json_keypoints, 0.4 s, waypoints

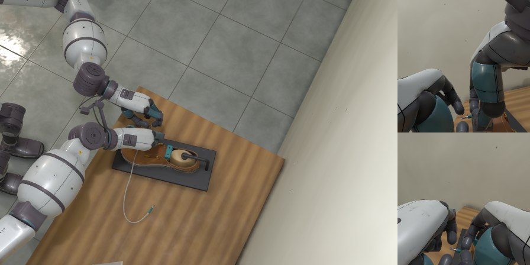R 752 -9 136, 19 44 -88, 98 -10 16, 0, tips 24 47 133, 29 67 135, 9 55 79. L 751 21 138, 53 -26 -81, -85 -8 -52, 5, tips 24 -41 133, 26 -76 135, 9 -55 86. Base. Camera 935 -516 1613, -2 35 -94, 98 19 5
{"right": {"points": [728.5, -61.5, 241.3, 741.8, -7.6, 134.4, 761.4, -9.7, 137.7], "thumb": [24.3, 47.5, 133.1], "index": [28.6, 66.8, 135.4], "middle": [9.0, 55.1, 79.2]}, "left": {"points": [688.1, 52.1, 234.9, 740.8, 20.3, 131.2, 761.6, 22.3, 144.0], "thumb": [23.6, -40.6, 133.0], "index": [26.4, -76.0, 135.0], "middle": [8.6, -55.0, 85.9]}, "base": [0.0, 0.0, 0.000]}

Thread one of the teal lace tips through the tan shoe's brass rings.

{"right": {"points": [728.4, -63.4, 242.3, 741.6, -9.5, 135.4, 761.5, -11.7, 138.7], "thumb": [25.3, 56.3, 129.1], "index": [29.6, 58.8, 130.4], "middle": [9.0, 56.2, 79.0]}, "left": {"points": [688.1, 56.1, 235.9, 741.6, 24.4, 132.6, 760.8, 26.2, 144.5], "thumb": [23.7, -40.7, 133.0], "index": [26.0, -75.4, 135.5], "middle": [8.6, -54.0, 91.9]}, "base": [0.0, -0.1, 0.000]}
